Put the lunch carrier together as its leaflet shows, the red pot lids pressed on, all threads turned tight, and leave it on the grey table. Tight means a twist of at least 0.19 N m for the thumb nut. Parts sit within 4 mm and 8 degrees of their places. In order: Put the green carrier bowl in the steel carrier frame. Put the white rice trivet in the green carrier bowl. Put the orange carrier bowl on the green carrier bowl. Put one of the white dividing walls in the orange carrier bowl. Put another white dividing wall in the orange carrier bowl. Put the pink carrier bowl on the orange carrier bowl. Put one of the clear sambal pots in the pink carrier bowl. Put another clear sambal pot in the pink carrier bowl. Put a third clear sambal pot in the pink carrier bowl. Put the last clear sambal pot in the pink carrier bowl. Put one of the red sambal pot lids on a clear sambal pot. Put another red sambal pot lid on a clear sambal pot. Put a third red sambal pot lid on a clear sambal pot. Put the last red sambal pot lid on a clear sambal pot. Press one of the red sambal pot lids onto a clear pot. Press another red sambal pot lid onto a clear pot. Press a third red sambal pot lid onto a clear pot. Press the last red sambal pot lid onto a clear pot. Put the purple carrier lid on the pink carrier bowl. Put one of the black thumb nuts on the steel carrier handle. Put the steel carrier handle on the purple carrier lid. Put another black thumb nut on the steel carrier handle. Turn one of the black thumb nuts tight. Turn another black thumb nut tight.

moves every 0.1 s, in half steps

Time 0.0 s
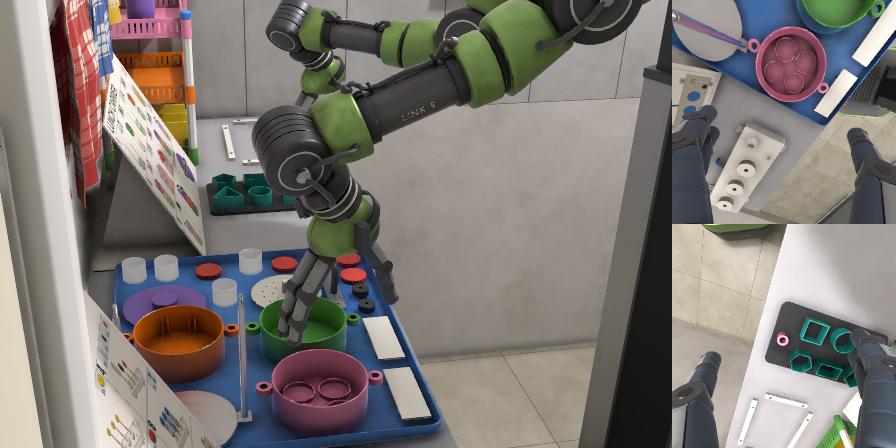C527 R495654654500600500418500442126t500425646i512574647m488574647e557591603 L503643476500600500582500558126t500575645i512426647m488426647e564547483

R503498500t500501500i500499500m500499500 L506496500
R504498481500488500500t500509500i500491500m500491500 L501492490497510503500e513516504
R503498453501472499500t500512500i500488500m500488500 L493484472492526509500e524540506
R504496414503450497500t500511499i500489499m500489499 L484474452483546515500e533552509
R506492382501432496500t500510499i500490499m500490499 L477462434479564519500e533550509
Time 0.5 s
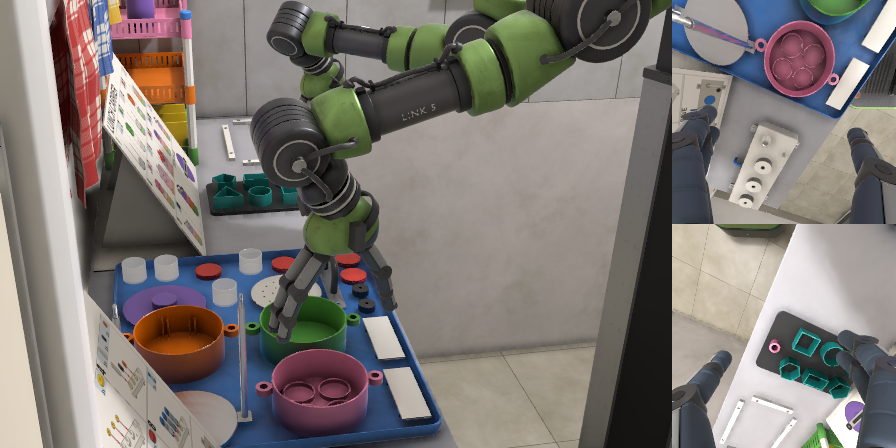C527 R495654646501600501429501430106t500438646i512560647m488560647e560592600 L501641472495600495589507545126t500575645i512426647m488426647e567552483

R510486358500416494500t500511500i500489500m500489500 L472450422474576519500
R515482347497408492500t500512500i500488500m500488500 L472438416471586516500
R520476344494404492500t500512500i500488500m500488500 L478428419471592511500
R526470346493402490500t500512500i500488500m500488500 L485418425470594505500
R535464352491400492500t500512500i500488500m500488500 L499410436473596497500
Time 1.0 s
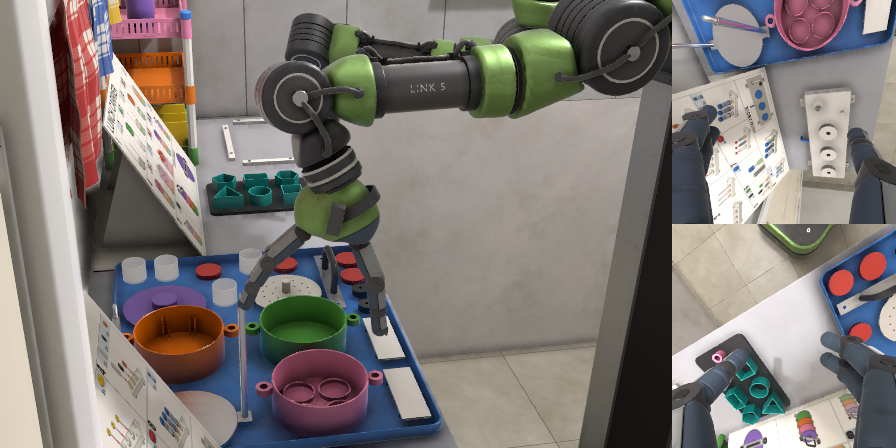C527 R498650616506600501484502401070t500456645i512543647m488543647e576595591 L495628456479597486597519485126t500575645i512426647m488426647e573561485

R539460359491400492500t500512500i500488500m500488500 L517404444474594490500
R547456366490400493500t500512500i500488500m500488500 L535400456477594481500
R551452372490400493500t500512500i500488500m500488500 L556398467479594475500
R557446381491400495500t500512500i500488500m500488500 L576398481483594468500
R560442386491400497500i500492500m500492500 L595398493488592464500
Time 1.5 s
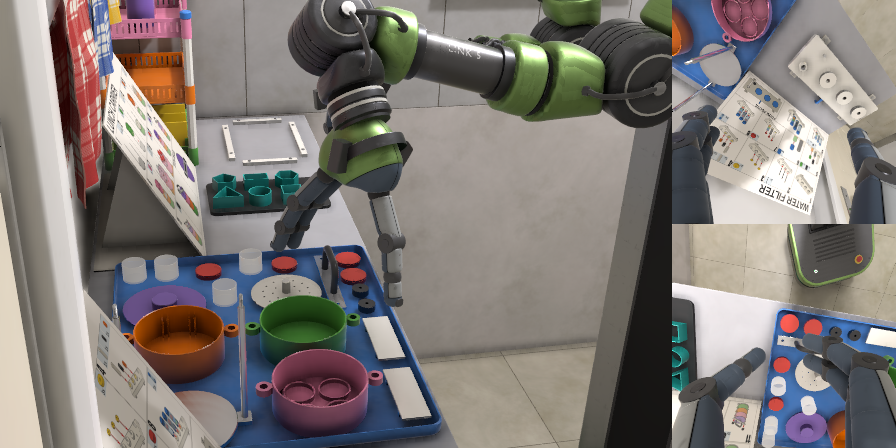C527 R507641591511599502550497413034t500474646i512525647m488525647e592594593 L503609448483597486569501428126t500575645i512426647m488426647e582570487

R565438393492402500500t500509498i500493499m500493499 L609404509493592463500
R569434400492402503500t500503500i500497500m500497500 L618412523500592465500
R571428407492402506500t500507498i500494499m500494499 L621424537507594469500
R571424416490404510500t500516494i500487496m500487496 L619436549510592474500
R564428426490414510500t500503499i500497499m500497499 L608448555512584481500
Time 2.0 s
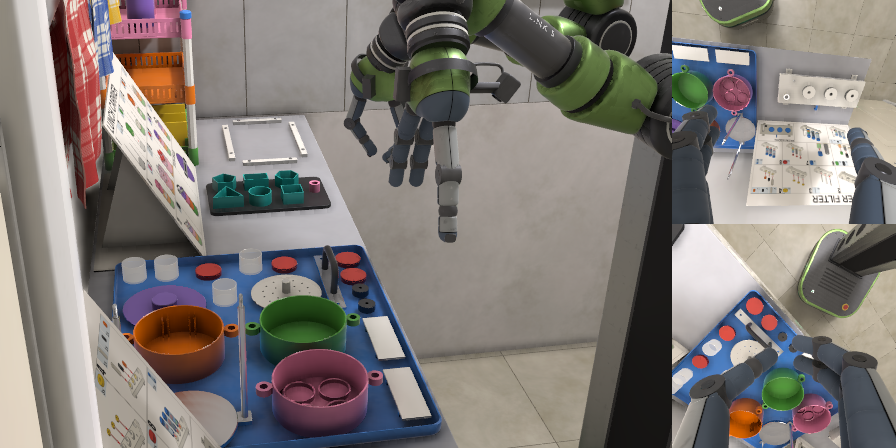C527 R520628572505600504593496463009t500488642i512514644m488514644e605591604 L526593455497600494513494401126t500575645i512426647m488426647e596581491

R559434437490426510500t500507498i500494498m500494498 L589460554514574488500
R542450455492446509500t500491504i500506502m500506502 L565472542511554491500
R527470474i500505502m500505502 L538484524507532496500
R511486488496486502500
hold
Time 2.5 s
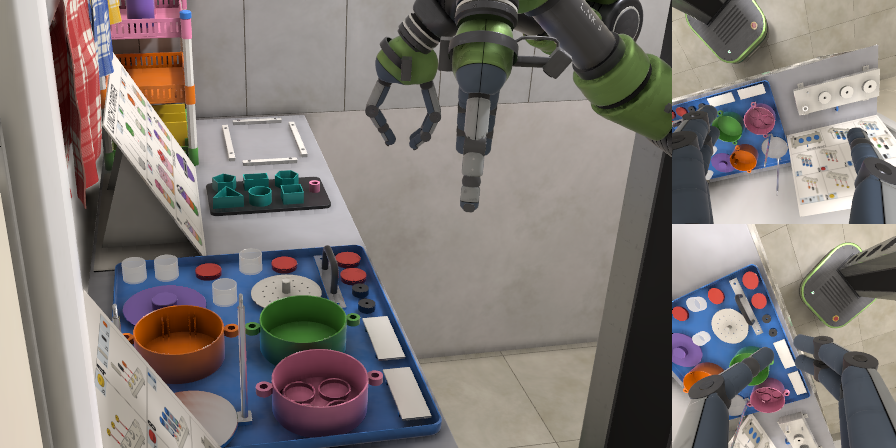C527 R526621565500600501600500491021t500481645i512518646m488518646e610587613 L536589461500600500483500401126t500575645i512426647m488426647e605586492

hold
hold
hold
hold
R504498501 L503498503
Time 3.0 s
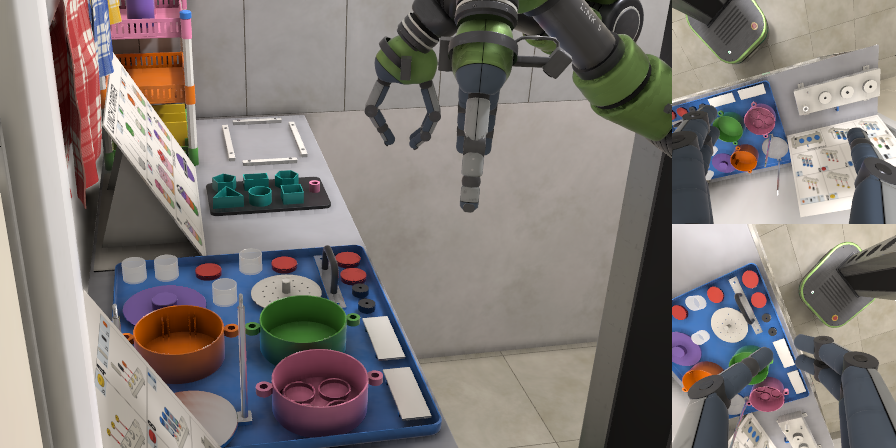C527 R526620565501600500600499491022t500480645i512519646m488519646e610587613 L536589461500600500483500401126t500575645i512426647m488426647e605586493

R504498501 L506498503
R506498500
hold
hold
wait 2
B502500495
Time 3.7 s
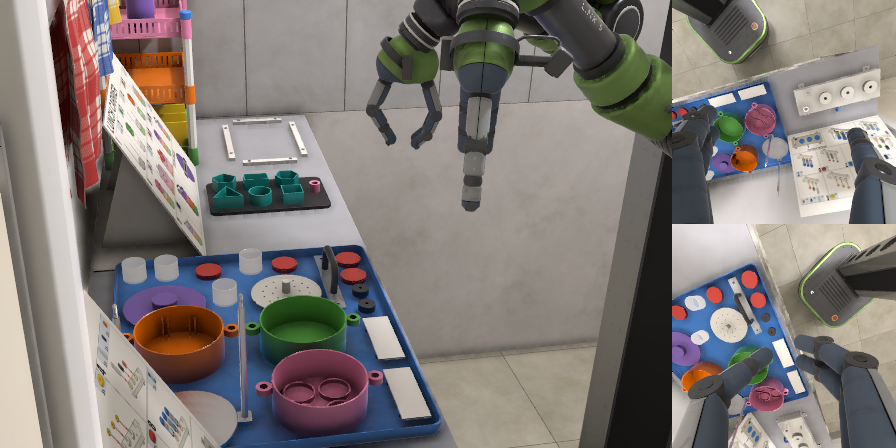C527 R527620565501600500600499491022t500480645i512519646m488519646e610587614 L536589461500600500483500401126t500575645i512426647m488426647e605586493

R501500501 B506499484
B511497467
B517495452
B521494439
B524494432
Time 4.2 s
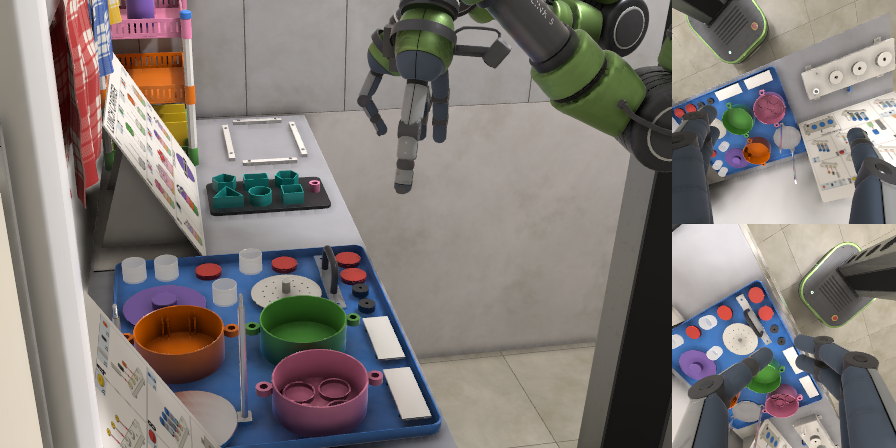C527 R524620574500600500598500481022t500480645i512519646m488519646e612587613 L522588470500600500473500404126t500575645i512426647m488426647e591586494

B525494428
B525493429
B522494434
B519495444
B514496457
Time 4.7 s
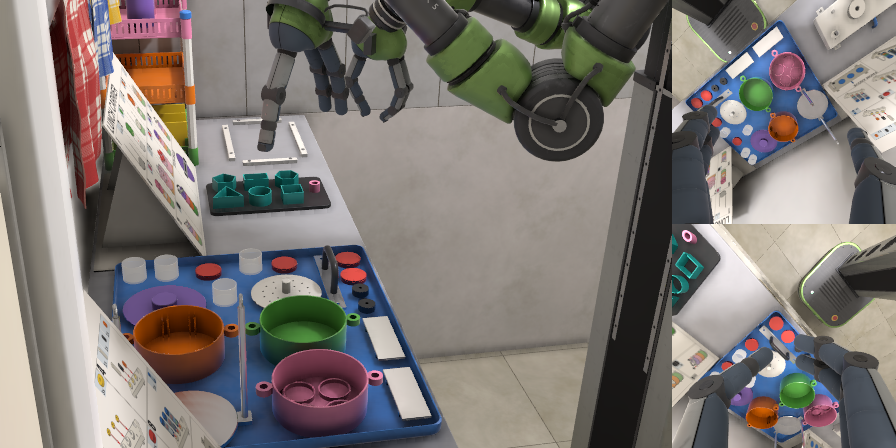C527 R518621597501600500590499456022t500480645i512519646m488519646e614587612 L489589497500600500449500414126t500575645i512426647m488426647e565586501

B509497472
hold
hold
hold
hold
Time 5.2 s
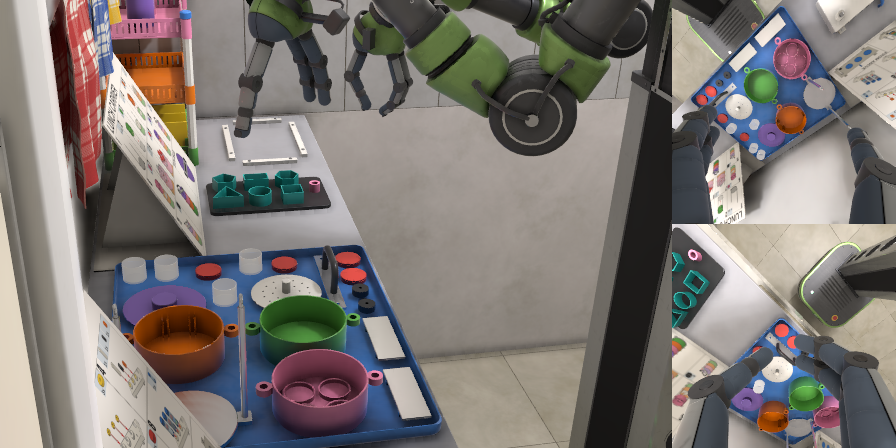C527 R518620602501600500587499451022t500480645i512519646m488519646e615587612 L484589504500600500445500417126t500575645i512426647m488426647e560586504

hold
hold
hold
hold
hold
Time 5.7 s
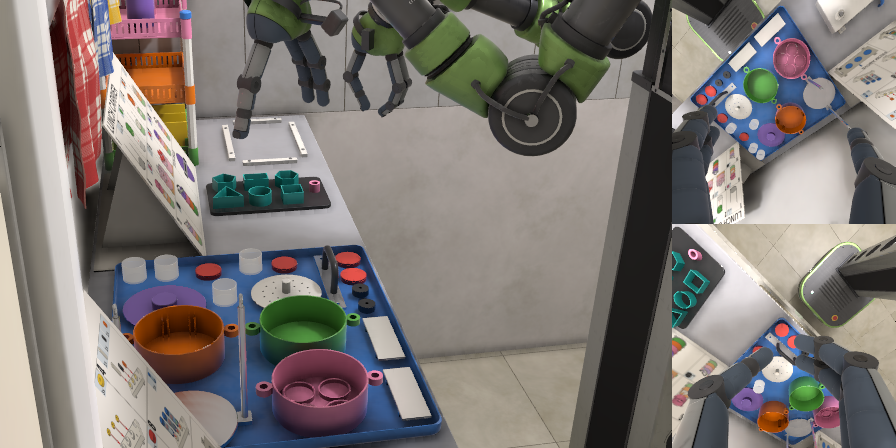C527 R518621602501600500587499451022t500480645i512519646m488519646e614587612 L484589503500600500445500417126t500575645i512426647m488426647e560586504

hold
hold
hold
hold
Lt500502499i500498499m500498499
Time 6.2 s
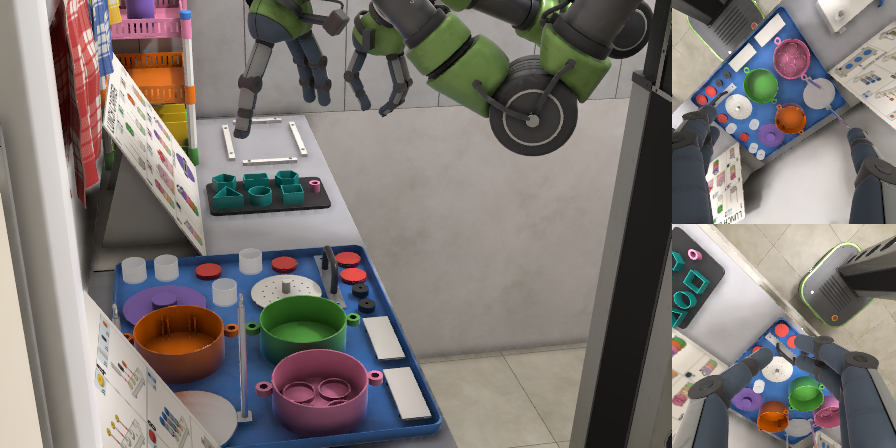C527 R518620602501600500587499451022t500480645i512519646m488519646e614587612 L484589503500600500445500417126t500575645i512426647m488426647e560586504

Lt500510495i500490495m500490495
Lt500520488i500480489m500480489
Lt500523484i500476485m500476485
Lt500518486i500481486m500481486
hold
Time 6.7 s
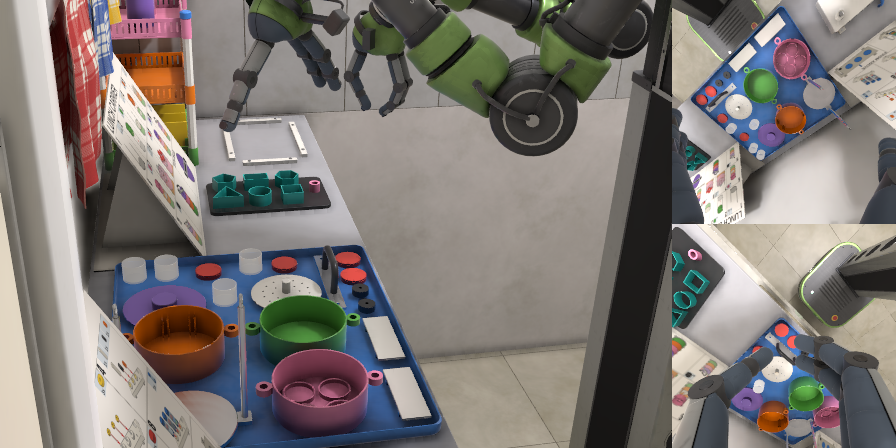C527 R518620602501600500587499451022t500480645i512519646m488519646e614587612 L484589503500600500445500417126t500600629i512401631m488401631e560586504

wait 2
Li500499499m500499499
R503502500 L503502500
R503512500e500514500 L503512500e500512500
R503526500e500528500 L503526500e500528500
R503544500e500544500 L503544500e500544500
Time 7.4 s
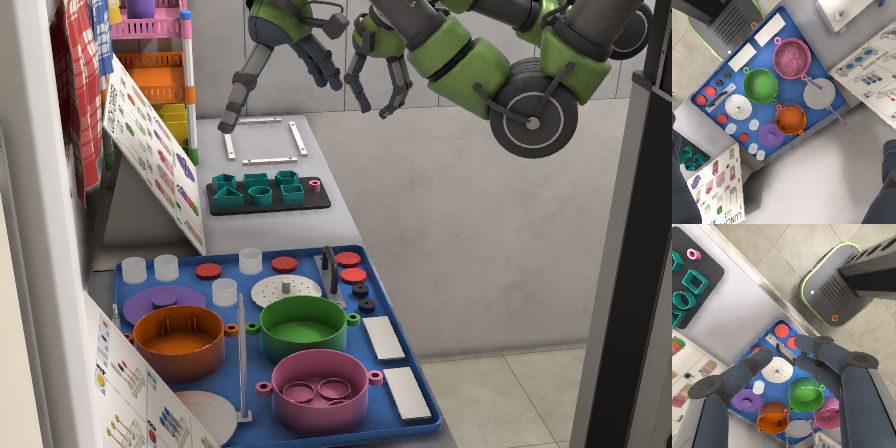C527 R518621602501600500587499451022t500480645i512519646m488519646e615588612 L484590503500600500445500417126t500601628i512399629m488399629e560588504

R501558499e500552500 L503558500e503554500
R501564499e501556501 L501564499e504558498
R501566499e501556501 L501566499e504560498
R503562500e501556501 L503562500e503558500
R503556500e500556500 L504556498e500556500
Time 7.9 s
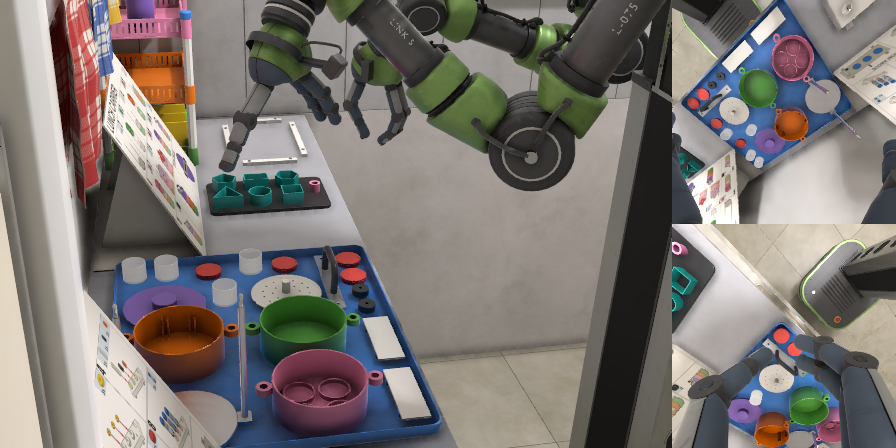C527 R518634602501600500587499451022t500480645i512519646m488519646e615599612 L484603503500600500445500417126t500601628i512399629m488399629e561599503

R503554500e500556500 L504554498e500556500
R503554500e499556499 L503554500e500556500
R503554500e499558499 L503554500e500556500
R503554500e499558499 L503554500e497556500
R501554499e499558499 L503554500e497558500
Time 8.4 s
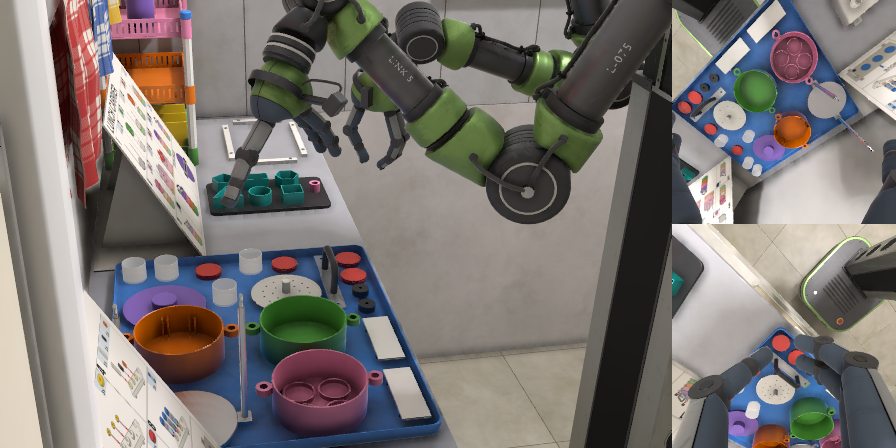C527 R518644602501600500587499451022t500480645i512519646m488519646e615610612 L484612503500600500445500417126t500601628i512399629m488399629e561610503

R501554499e497558500 L501554499e497556500
R501554499e497558500 L501554499e500556500
R503554500e499556499 L501554499e500556500
R503550500e499558499 L503550500e497554500
R503538500e496556499 L503538500e493550502
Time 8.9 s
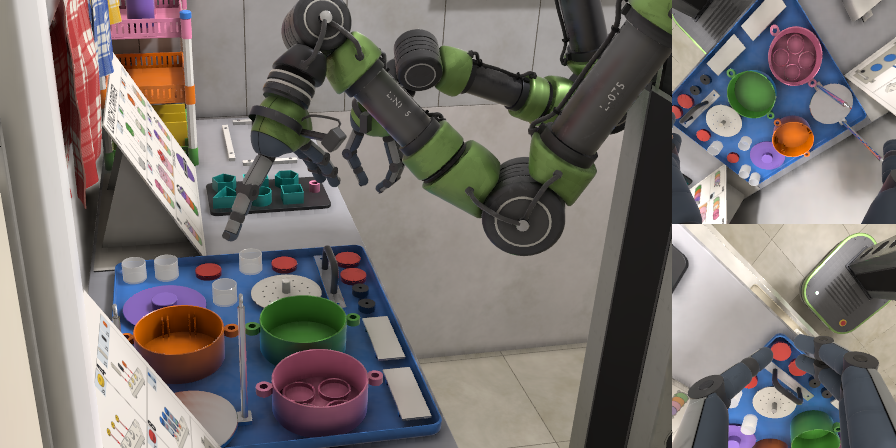C527 R518655602501600500587499451022t500480645i512519646m488519646e615621612 L484623503500600500445500417126t500601628i512399629m488399629e561621503

R503522500 L503522500
hold
hold
R501502499
hold
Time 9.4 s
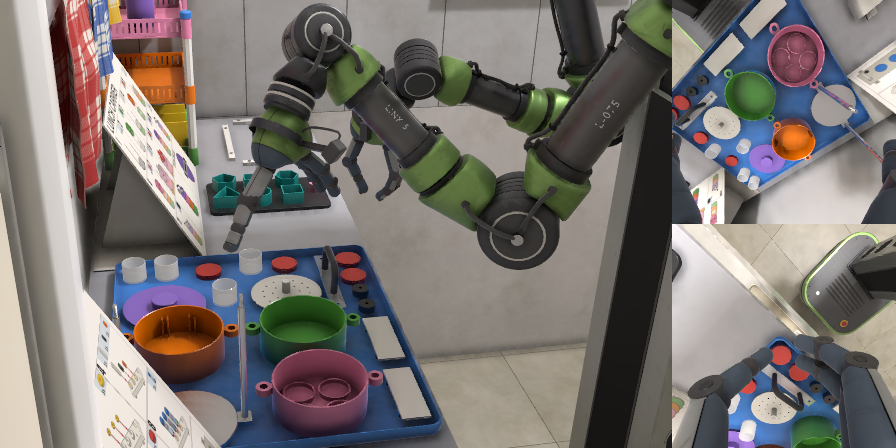C527 R518659602501600500587499451022t500480645i512519646m488519646e614626612 L484627503500600500445500417126t500601628i512399629m488399629e560625504

hold
hold
L505522513t500496503i500504503m500504503
L511546527t500487509i500513508m500513508
L514576543t500487509i500513508m500513508
L517596555t500489507i500511507m500511507
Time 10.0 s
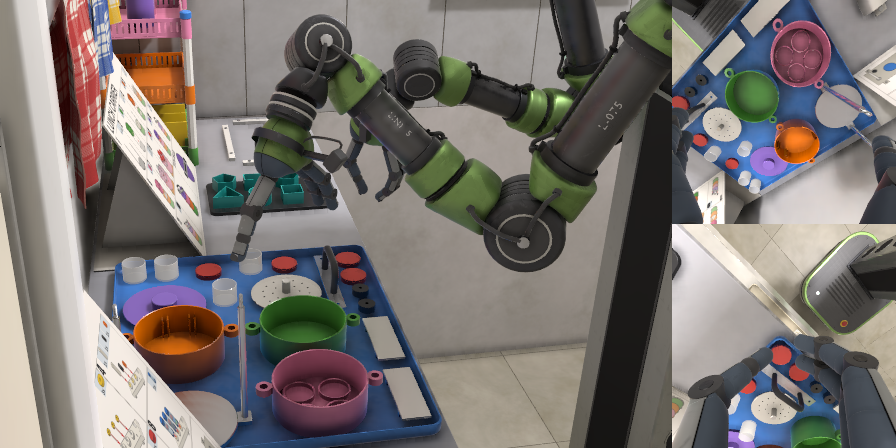C527 R518659602501600500587499451022t500480645i512519646m488519646e614626612 L485633507500600500445500417126t500592635i512409636m488409636e563626504

L520612563t500494504i500507504m500507504
L520620566500502500500t500496503i500505503m500505503
L520622563t500501499i500499500m500499500
L519618559501502501500t500494503i500505503m500505503
L516608550t500498502i500502502m500502502
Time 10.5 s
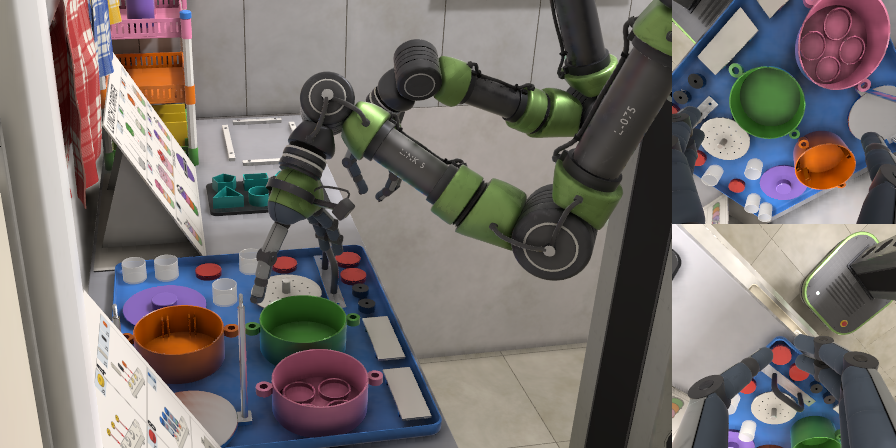C527 R518659602501600500587499451022t500480645i512519646m488519646e614626612 L488653518500600499444499417126t500586638i512414639m488414639e573630505

L514590541t500494503i500505502m500505502
L509560525t500501500i500500501m500500501
Li500499500m500499500
L504512504
hold
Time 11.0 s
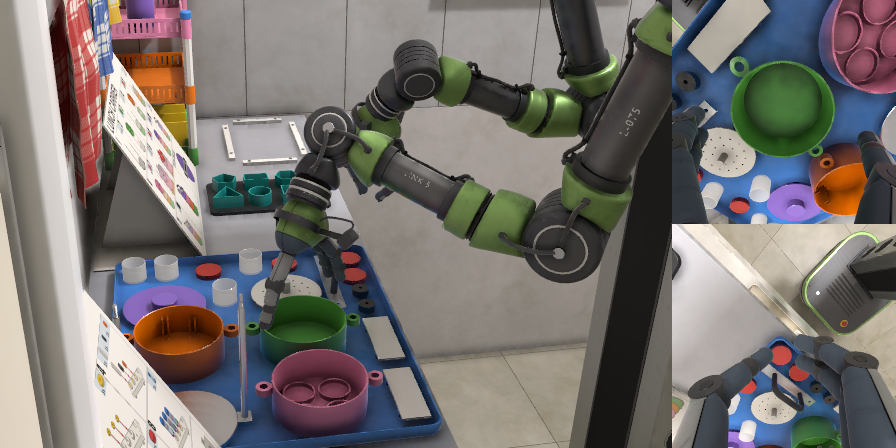C527 R518659602501600500587499451022t500480645i512519646m488519646e614626612 L490667524500600500444500417126t500584640i512417642m488417642e577630505

hold
hold
L503510500
L503524500
L503540500
L503550500
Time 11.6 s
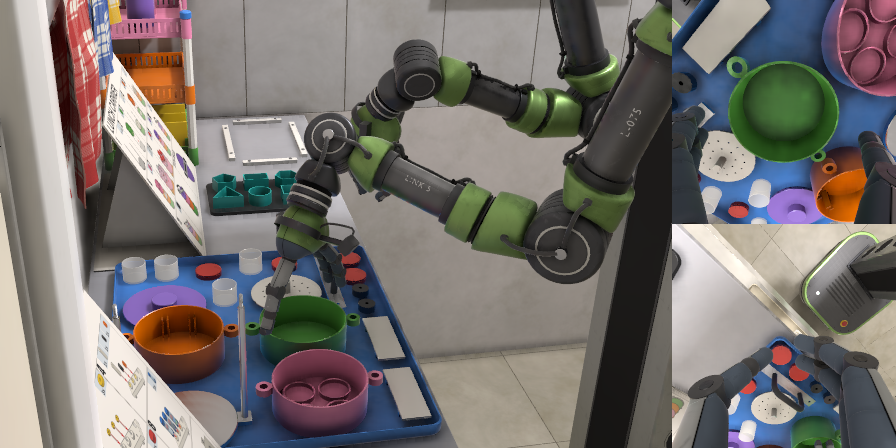C527 R518659602501600500587499451022t500480645i512519646m488519646e614626612 L490671524500600500444500417126t500584640i512417642m488417642e577631505

L504550498
L503542500
L501526499
L501514499
hold
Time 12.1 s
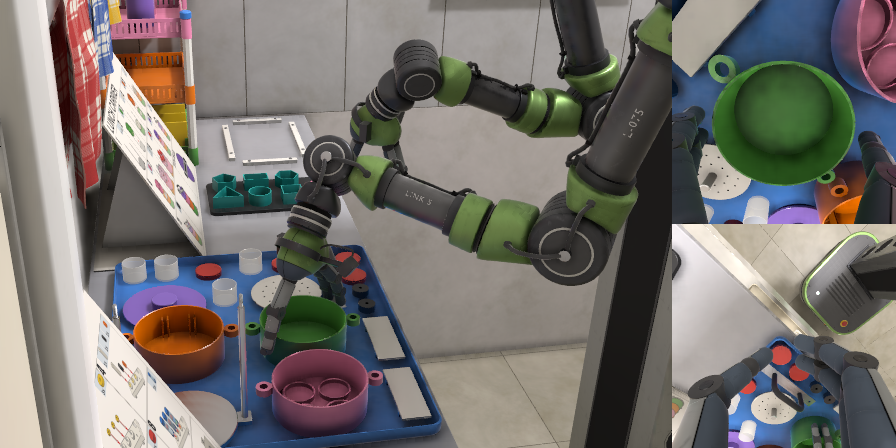C527 R518659602501600500587499451022t500480645i512519646m488519646e614626612 L490678524500600500444500417126t500584640i512417642m488417642e578631504

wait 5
L500498500
hold
hold
hold
Lt500495503i500506503m500506503
Lt500487505i500514505m500514505
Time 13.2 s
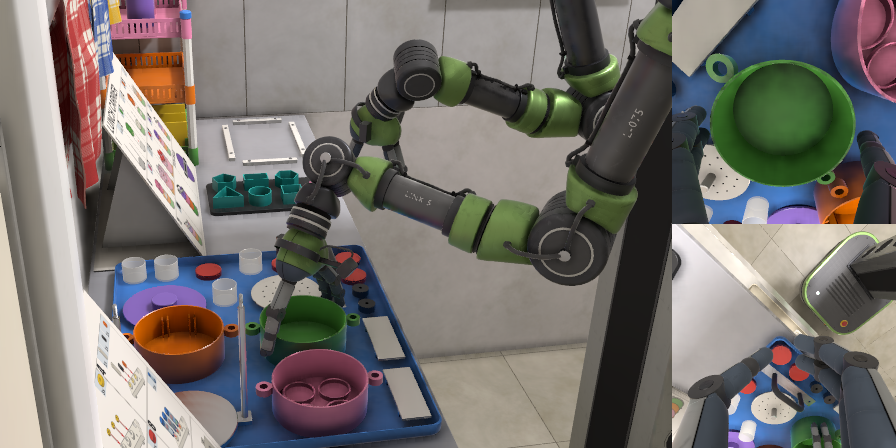C527 R518659602501600500587499451022t500480645i512519646m488519646e614626612 L490679524500600500444500417126t500583641i512418642m488418642e578631504

hold
Lt500491502i500510502m500510502
Lt500497501i500507501m500507501
Lt500496502i500503501m500502501
Lt500492503i500504502m500504502
Lt500487504i500506503m500506503
L503496500i500508503m500508503
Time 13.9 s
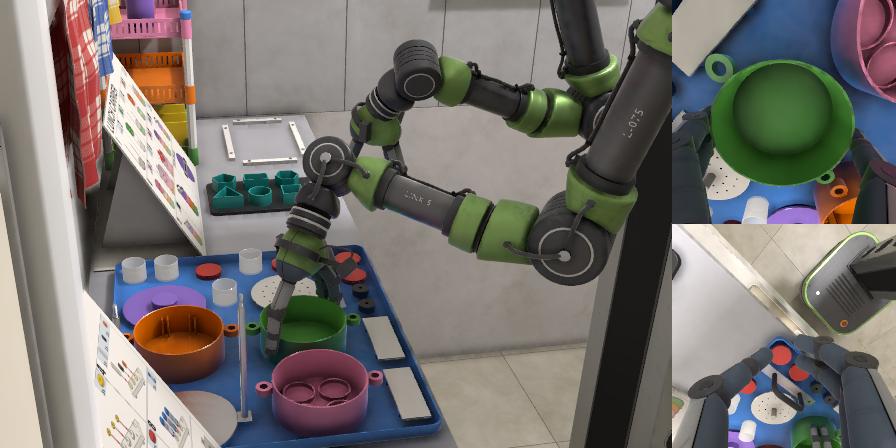C527 R518659602501600500587499451022t500480645i512519646m488519646e614626612 L490679524500600500444500417125t500571645i512429646m488430647e578631504

L503480500i500509502
L501458499t500490503i500510503m500509502
L497426494
L494398489
L488374481
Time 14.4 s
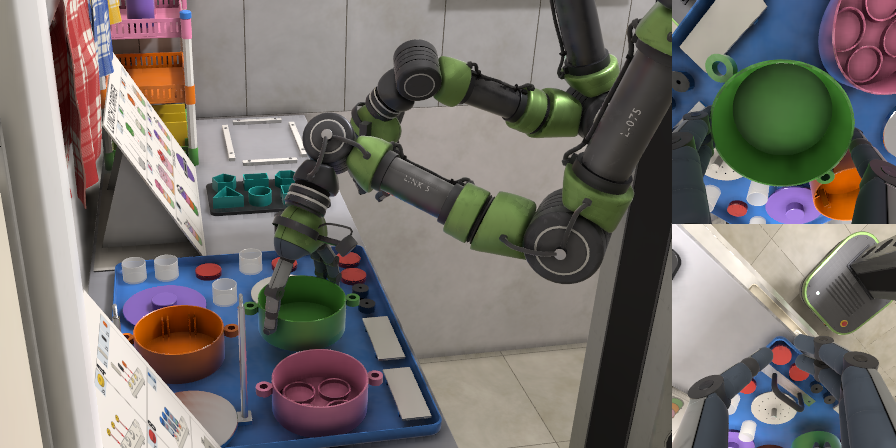C527 R518659602501600500587499451022t500480645i512519646m488519646e614626612 L489667523500600500444500417124t500571645i512430646m488430646e577631505

L481360471
L470356458
L462356447
L453364434
L444372423
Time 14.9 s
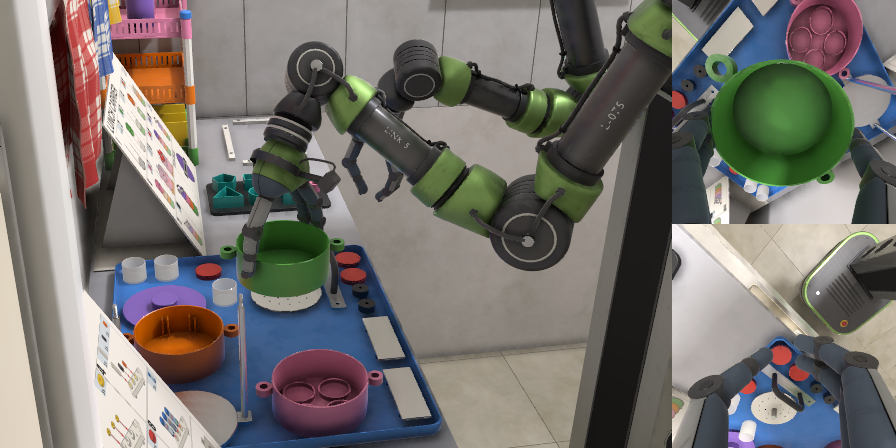C527 R518659602501600500587499451022t500480645i512519646m488519646e614626612 L482640514500600500444500417124t500571645i512430646m488430646e565627506

L435384412
L429396403500500500500
L420416395
L416436388
L414468387
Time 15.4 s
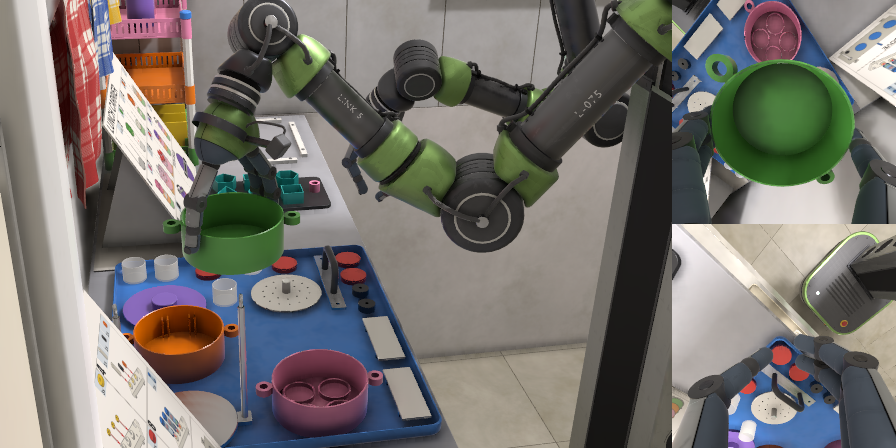C527 R518659602501600500587499451022t500480645i512519646m488519646e614626612 L468623497500600501444501417124t500571645i512430646m488430646e547618502

L419500391
L432534406
L445560424
L463570449
L479568470
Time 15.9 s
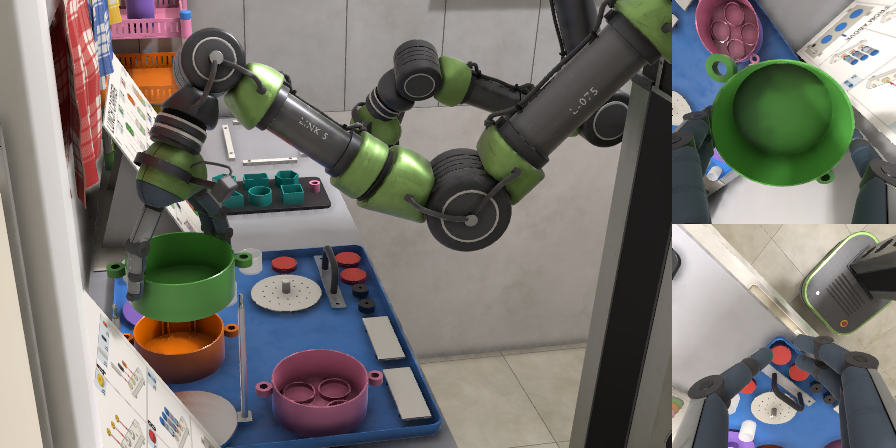C527 R518659602501600500587499451022t500480645i512519646m488519646e615626612 L454630478501600500444501417124t500571645i512430647m488430646e541613494

L493548488
hold
L501508499
hold
hold
hold
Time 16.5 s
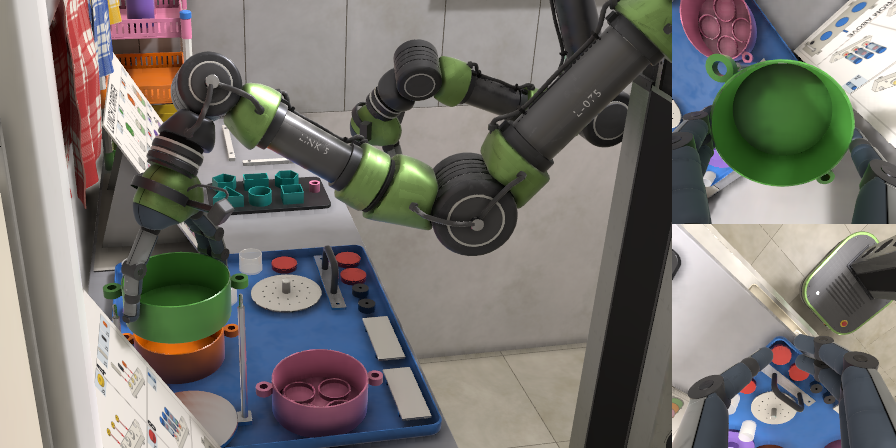C527 R518659602501600500587499451022t500480645i512519646m488519646e615626612 L453635477500600500444500417124t500571645i512430647m488430646e542615494

L501506501
L503512503
L503522503499500499500
L504530501
L503534500
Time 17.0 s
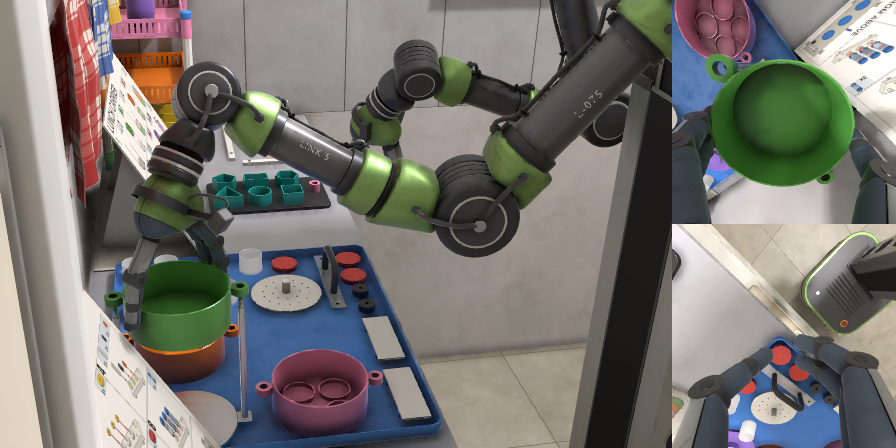C527 R518659602501600500587499451022t500480645i512519646m488519646e614626612 L453638478500600500444500417124t500571645i512430647m488430646e543615494

L503536500
L503536500
L501540501
L501552501
L501566501
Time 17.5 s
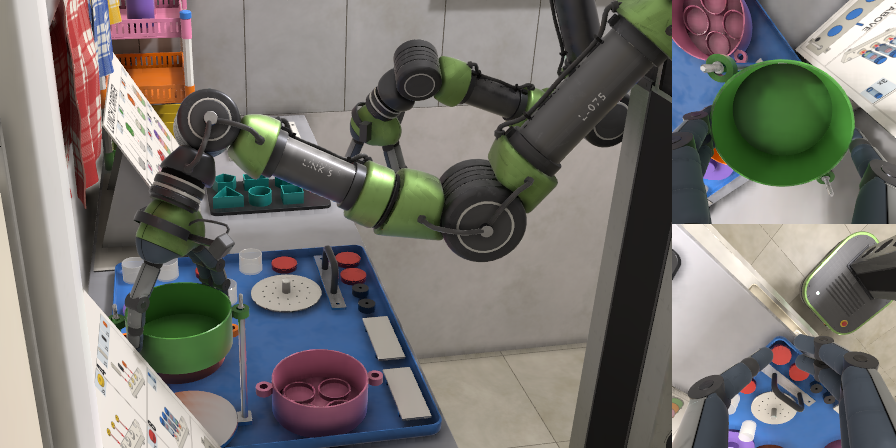C527 R518659602501600500587499451022t500480645i512519646m488519646e614626612 L453647478501600500444500417124t500571645i512430647m488430646e545617494

L503580500
L503588500
L503592500
L503592500
L503588500
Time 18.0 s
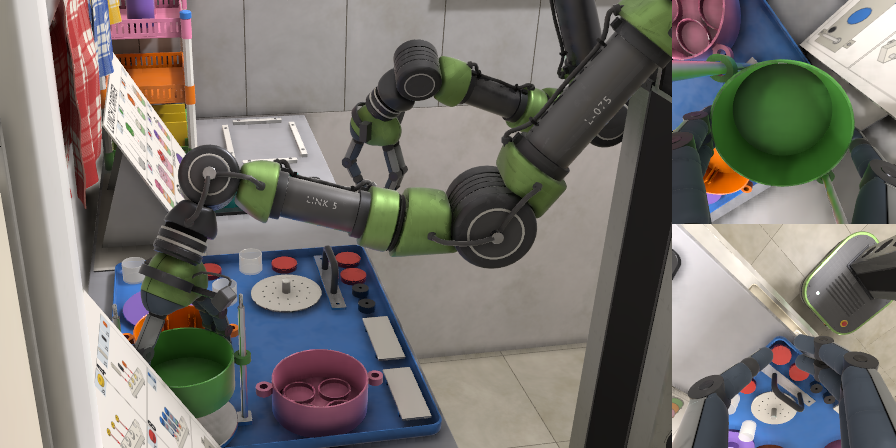C527 R518659602501600500587499451022t500480645i512519646m488519646e614626612 L453665478501600500444500417124t500571645i512430647m488430646e549619494

L503580500
L503564500
L503548500
L501528499
hold
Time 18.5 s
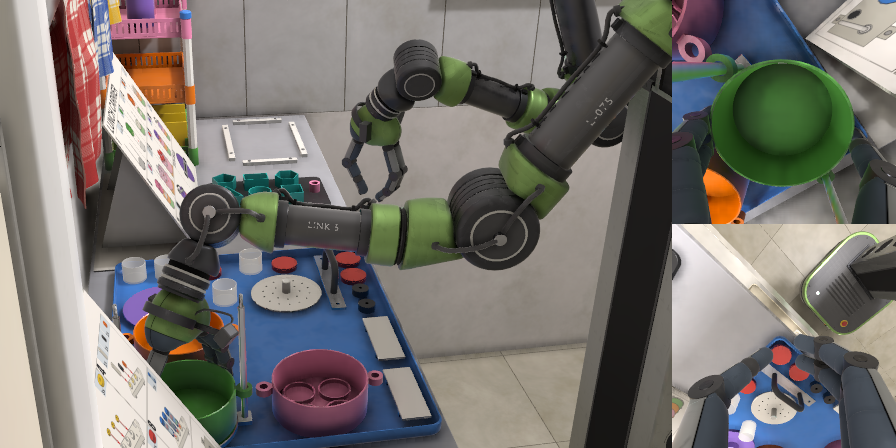C527 R518659602501600500587499451022t500480645i512519646m488519646e614626612 L454676478501600500444500417124t500571645i512430647m488430646e550620494

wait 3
L501498501t500495501i500505501m500505501
Lt500499500i500500501m500500501
L501496501t500501500i500498500m500498500
L503492500t500503500i500497500m500497500
L503480500t500504501i500497500m500497500
L503468500t500506498i500495498m500494498
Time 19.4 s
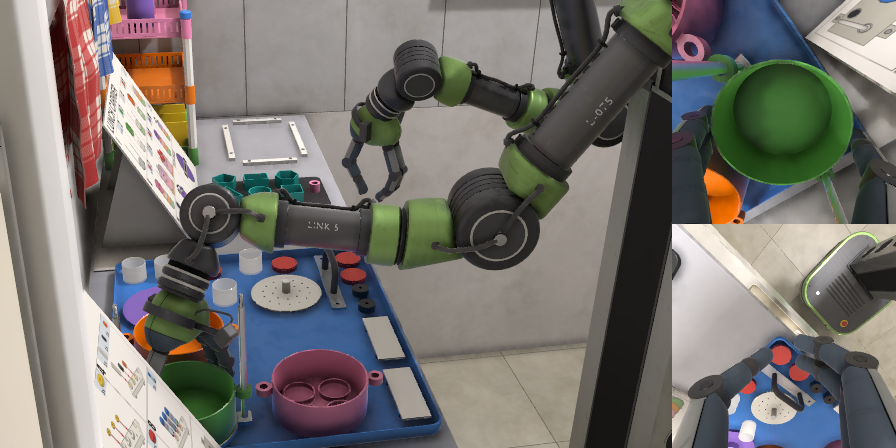C527 R518659602501600500587499451022t500480645i512519646m488519646e614626612 L453676478501600500444500417126t500575645i512426646m488426646e550620494

L501456499t500504498
L501450499
L501460499
hold
hold
